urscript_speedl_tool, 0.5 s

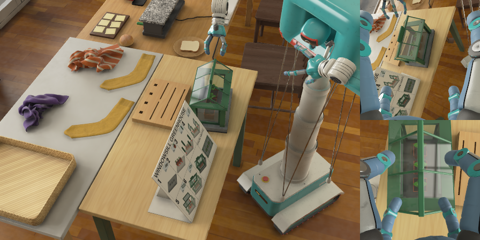R 121 1260 1599, -12 75 -65, -60 47 65, 80, tips 0 -47 123, 46 0 123, 0 46 123, -46 0 123. L 422 1046 1240, -35 51 78, 87 -13 48, 126, tips 0 73 123, 73 0 123, 0 -73 123, -73 0 123. Base. Camera 1564, -2 73 68, 100 3 0

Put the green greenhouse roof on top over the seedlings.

halt
